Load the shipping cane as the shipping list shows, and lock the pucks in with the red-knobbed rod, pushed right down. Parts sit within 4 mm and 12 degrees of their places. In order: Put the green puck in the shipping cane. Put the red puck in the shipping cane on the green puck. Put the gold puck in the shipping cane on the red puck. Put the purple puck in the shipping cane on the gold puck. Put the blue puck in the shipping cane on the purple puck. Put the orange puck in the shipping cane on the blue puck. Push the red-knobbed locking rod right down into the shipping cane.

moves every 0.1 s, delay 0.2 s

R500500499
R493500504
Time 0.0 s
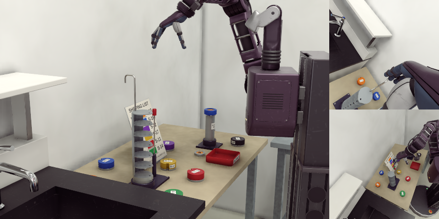C514 R504535611500600500401500513081t513490603i518589604m503590605r489590602l476588586e566500664

R482500512
R466500522
R451500531
R450501532e474513509
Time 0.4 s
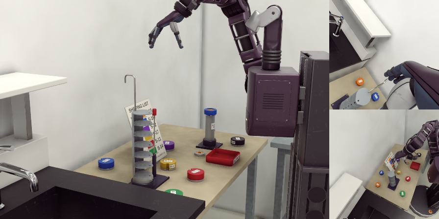C514 R501535614500600500401500513081t513490603i518589604m503590605r489590602l476588586e565501665

R459501527
R476500516
hold
R499499500
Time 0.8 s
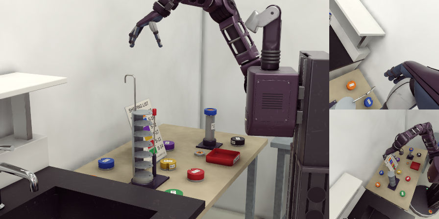C514 R485535625501600500401501513081t513490603i518589604m503590605r489590602l476588586e555506668

hold
hold
hold
hold
R501500497
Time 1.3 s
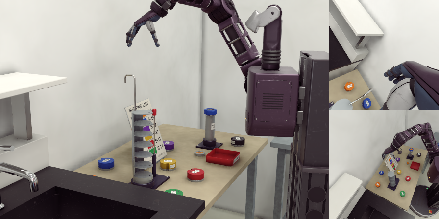C514 R482535626500600500401500513081t513490603i518589604m503590605r489590602l476588586e554507669

R501499497
hold
hold
hold
B499500500
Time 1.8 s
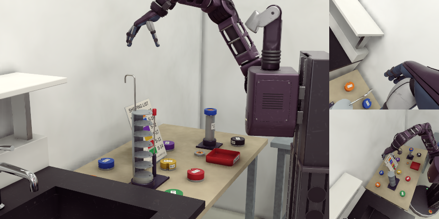C514 R482535626500600500401500513081t513490603i518589604m503590605r489590602l476588586e554507668

B492503500
B480507500
B467512500
B455516500
R506498496 B447520500
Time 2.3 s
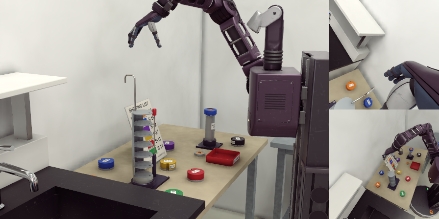C514 R485536624501600499401501513081t513490603i518589604m503590605r489590602l476588586e557507667

B440522500
B439522500
B441521501
B447519501
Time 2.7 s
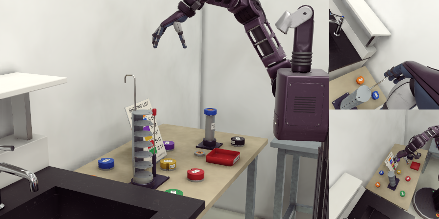C514 R505535614500600500401500513081t513490603i518589604m503590605r489590602l476588586e577506656

B455516500
B466512500
B479508500
hold
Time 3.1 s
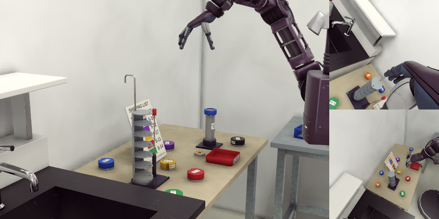C514 R527535602500600500401500513081t513490603i518589604m503590605r489590602l476588586e598507646

hold
hold
hold
hold
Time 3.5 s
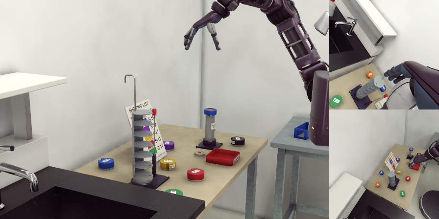C514 R531535600500600500401500513081t513490603i518589604m503590605r489590602l476588586e602507643

hold
hold
hold
R498511499500501500500
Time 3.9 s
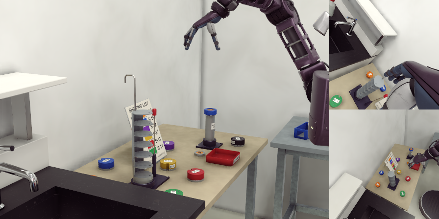C514 R531535600500600500401500513081t513490603i518589604m503590605r489590602l476588586e602507643

R496524498500503500500
R492542496500506500500
R489555495500508500500
R487564495500509500500e479513498
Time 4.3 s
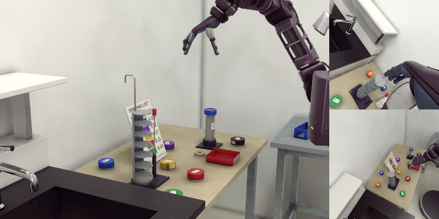C514 R530539600500600500401500515081t513490603i518589604m503590605r489590602l476588586e602507643

R487567495500509500500e472520500
R487568495500509500500e470523497
R487568495500509500500e467527496
R487568495500509500500e466531494
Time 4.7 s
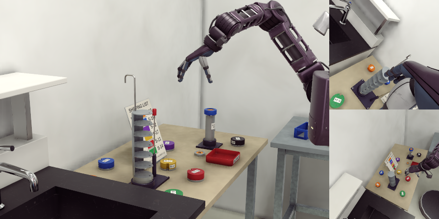C514 R525564599500600500404500527081t513490603i518589604m503590605r489590602l476588586e595512643

R487568495500509500500e464536493
R487569495500509501500e467537488
R487568495500509501500e468543489
R488568495500510501500e470546486
